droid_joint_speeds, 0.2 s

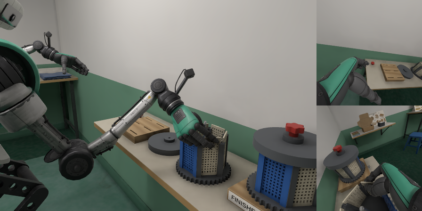R joints 36 6 20 104 -54 -98 111, 498 -543 132, 54 -51 -67, -74 -67 -8, 0, tips 15 37 124, 23 51 126, 6 54 124, -10 43 55, -22 41 51. L joints -14 81 39 121 112 -51 39, 472 242 263, -1 -76 -64, -100 0 2, 96, tips 15 12 123, 21 -106 124, 4 -106 125, -13 -107 122, -28 -104 102. Torso joints 191. Base. Camera -34 -868 413, 67 69 -28, 72 -70 -1

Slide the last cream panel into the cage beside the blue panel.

[0.00, 0.00, 0.00, -0.02, 0.00, 0.01, 0.01, 1.00, 0.000, 0.000, 0.000, 0.000, 0.000, 0.000, 0.000, 0.000, 0.000, 0.000, 0.000, 0.000, 0.000, 0.000, 0.000, 0.00, 0.02, -0.01, -0.01, 0.01, 0.01, 0.00, 0.00, 0.000, 0.000, 0.000, 0.000, 0.000, 0.000, 0.000, 0.000, 0.000, 0.000, 0.000, 0.000, 0.000, 0.000, 0.000, 0.000, 0.000, 0.000, 0.00]
